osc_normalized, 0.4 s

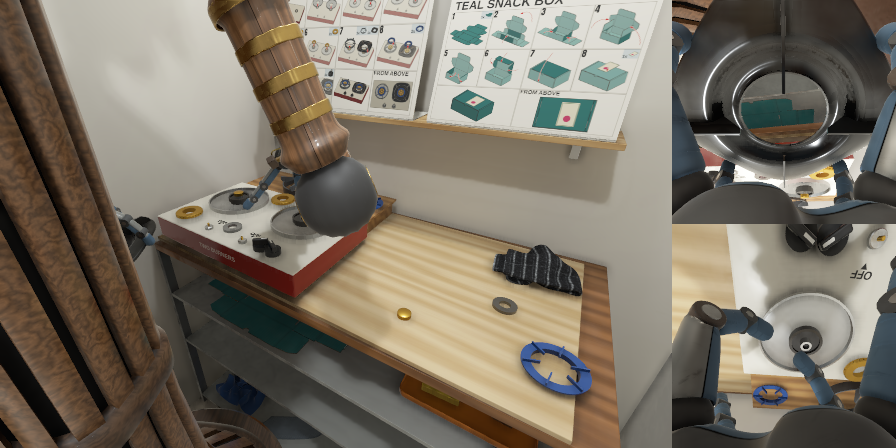R 422 -287 994, 1 0 -100, 92 39 1, 41, tips 0 -31 163, 144 0 159, 0 30 163, -146 0 158. L 219 165 944, 14 -10 -98, -17 98 -13, 195, tips 0 126 167, 127 0 167, 0 -127 167, -127 0 167. Base. Camera -374 -473 1362, 88 11 -47, 12 -99 -1

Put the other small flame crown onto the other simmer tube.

[-0.325, -0.430, -0.200, 0.003, 0.004, -0.040, 0.58, 0.000, 0.000, 0.000, 0.000, 0.000, 0.000, 0.000, 0.000, 0.000, 0.000, 0.000, 0.000, -0.002, -0.001, 0.001, 0.000, 0.000, 0.000, -1.00, 0.000, 0.000, 0.000, 0.000, 0.000, 0.000, 0.000, 0.000, 0.000, 0.000, 0.000, 0.000, 0.000, 0.000, 0.000]
